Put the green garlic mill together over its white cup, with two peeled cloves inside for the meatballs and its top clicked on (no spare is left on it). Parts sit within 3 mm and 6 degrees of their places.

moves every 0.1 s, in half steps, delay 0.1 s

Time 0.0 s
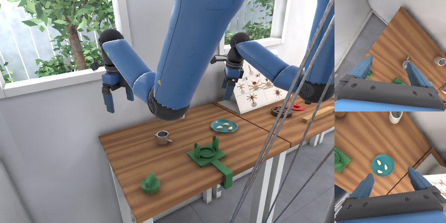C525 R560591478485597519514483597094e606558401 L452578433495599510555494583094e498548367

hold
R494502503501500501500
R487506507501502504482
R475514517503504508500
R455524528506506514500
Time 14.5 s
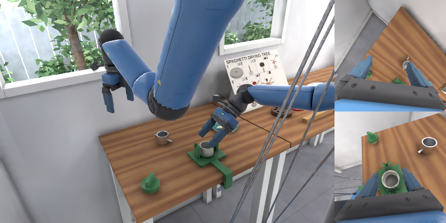C525 R528613423429566474466500594067e623555383 L452578433495599510555494583094e498548367

R442488544500524500500
R431502552500528500500
R424510557500530500500
R421514560500532500500
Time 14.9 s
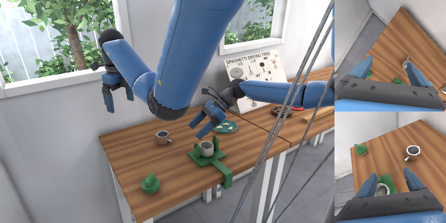C525 R516610432426566486482500598074e619557389 L452578433495599510555494583094e498548367

R422514558501532499500
R432512551501528499500
R444510543500522500500
R462508530500516500500
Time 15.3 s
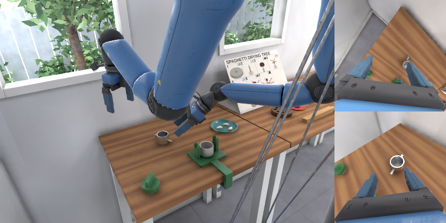C525 R500613445426567503505500600074e609558399 L452578433495599510555495583094e498548367

R477504517500512500500
R490502507
R497500503
hold
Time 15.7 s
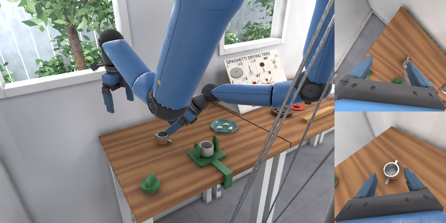C525 R493614449426567510514500599074e604558402 L452578433495599510555494583094e498548367

hold
R494508500
R487516501
R477526503
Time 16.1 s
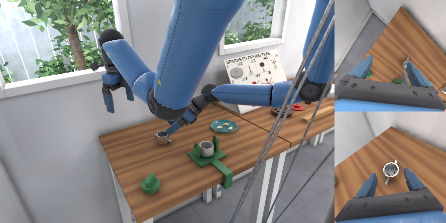C525 R493615450426567510514500599074e603558403 L452578433495599510555494583094e498548367

R470534504
R469534506
R473532504
R480522503
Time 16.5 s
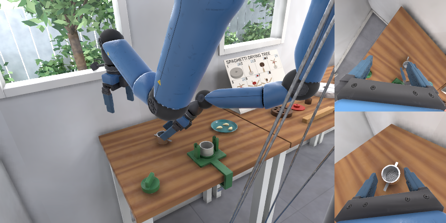C525 R487622451426567510514500599074e596558407 L452578433495599510555495583094e498548367

R487512501
hold
hold
R501500499501500499466
